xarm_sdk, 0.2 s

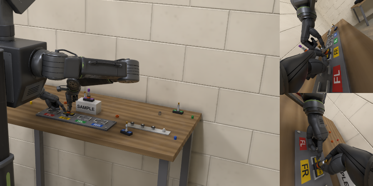R 404 -60 914, 0 -1 -100, 74 67 0, 1, tips 12 30 104, 13 50 106, 5 38 59, -8 34 52, -18 34 47. L 390 16 877, 9 -20 -97, -41 88 -22, 0, tips 27 -65 79, 24 -92 102, 5 -34 54, -9 -32 49, -19 -31 46. Base. Camera -1047 -974 1567, 89 33 -31, 37 -93 5
right.set_servo_cartesian([403.9, -60.3, 914.5, -179.9, 0.3, 132.2])
right.set_gripper_position(15)
right.move_thumb(11.6, 30.0, 104.4)
right.move_index(13.0, 50.3, 105.6)
right.move_middle(5.3, 37.7, 58.6)
right.move_ring(-8.4, 34.5, 52.0)
right.move_little(-17.7, 33.7, 47.4)
left.set_servo_cartesian([389.9, 15.5, 876.8, -167.1, -0.2, -154.9])
left.set_gripper_position(0)
left.move_thumb(27.3, -65.2, 79.5)
left.move_index(24.1, -92.1, 101.9)
left.move_middle(4.7, -33.9, 54.0)
left.move_ring(-8.6, -31.6, 49.2)
left.move_little(-18.7, -31.2, 45.5)
base.move(0.0, 0.0, 0.0)

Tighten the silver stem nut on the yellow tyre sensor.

right.set_servo_cartesian([403.0, -59.4, 914.5, -179.9, 0.3, 132.2])
right.set_gripper_position(94)
right.move_thumb(13.6, 24.1, 104.5)
right.move_index(12.0, 55.2, 105.5)
right.move_middle(5.3, 37.6, 57.8)
right.move_ring(-8.5, 34.5, 51.4)
right.move_little(-17.6, 33.7, 47.1)
left.set_servo_cartesian([389.9, 16.6, 873.3, -168.0, -0.1, -154.8])
left.move_thumb(27.2, -65.1, 79.4)
left.move_index(23.7, -85.5, 103.9)
left.move_middle(4.7, -33.3, 54.0)
left.move_ring(-8.7, -31.6, 49.2)
left.move_little(-18.5, -31.3, 45.4)
base.move(0.1, -0.1, 0.0)
